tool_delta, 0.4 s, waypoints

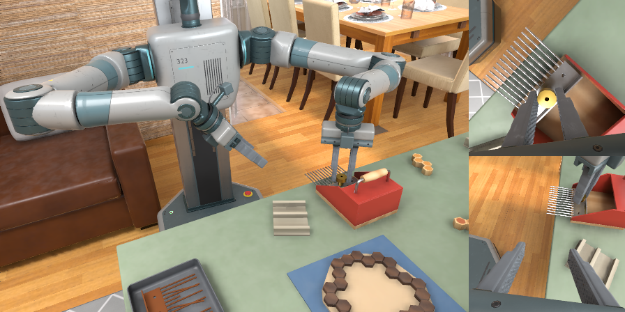R 21 510 782, 59 77 25, 39 0 -92, 70. L 266 606 790, 0 100 0, 96 0 -27, 29. Camera 653, -4 55 84, 100 7 0

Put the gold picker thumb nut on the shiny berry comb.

R501499500500501499500 L499500499500500618494
